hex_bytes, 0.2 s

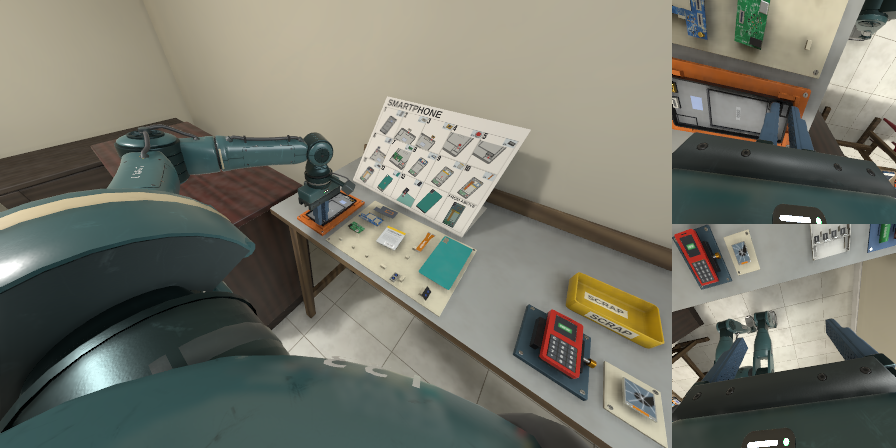R 454 201 -87, 0 100 0, 74 0 -67, 110. L -42 432 490, 1 100 0, -67 0 -74, 14. Base. Camera 460, 0 68 73, 100 0 0

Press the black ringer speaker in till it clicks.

8008008008008008000008007FE7E9800800800FF9800800800
